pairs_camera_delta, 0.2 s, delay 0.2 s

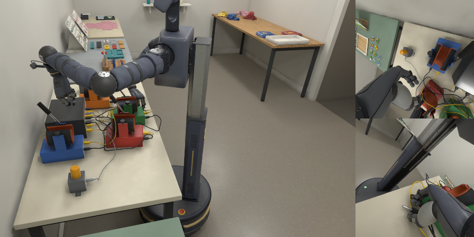R -255 -72 1818, 0 94 34, 71 24 -67, 23, tips 15 28 125, 24 66 126, 6 65 125, -10 40 66, -22 39 60. L -486 -96 1237, 32 35 88, 2 -93 36, 29, tips 15 -25 124, 23 -68 126, 6 -69 125, -10 -40 66, -22 -39 59. Base. Camera 1711, 4 -85 -52

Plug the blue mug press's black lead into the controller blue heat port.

R: position x=-9 y=+4 z=-8 rotation rx=-0.1 ry=+0.0 rz=+0.0 grip=+1 thumb thumb_x=-1 thumb_y=+0 thumb_z=+0 index index_x=+0 index_y=+0 index_z=+0 middle middle_x=+0 middle_y=+0 middle_z=+0 ring ring_x=+0 ring_y=+0 ring_z=+0 little little_x=+1 little_y=+0 little_z=-1 | L: position x=+0 y=+0 z=+0 grip=+1 thumb thumb_x=-1 thumb_y=+1 thumb_z=+0 index index_x=+0 index_y=-1 index_z=+0 middle middle_x=+0 middle_y=+0 middle_z=+0 ring ring_x=+0 ring_y=+0 ring_z=+0 little little_x=+1 little_y=+0 little_z=-1 | base forward=+0 left=+0 turn_left=+0.0
